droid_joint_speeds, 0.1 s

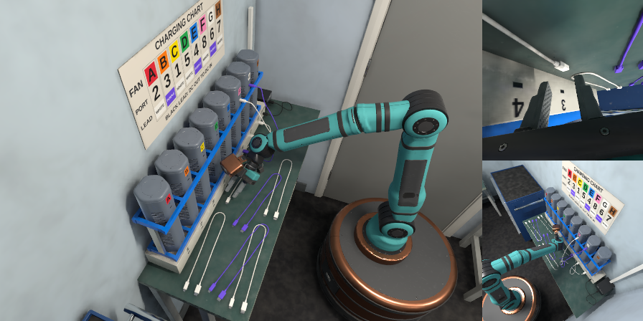R joints -17 8 114 64 46 -105, 700 346 821, 21 74 -64, -97 22 -7, 31. Camera 308 947 1833, 33 -57 -75, -87 -50 0

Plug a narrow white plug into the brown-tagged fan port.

[-0.04, 0.07, 0.01, 0.08, -0.07, -0.08, 0.72]
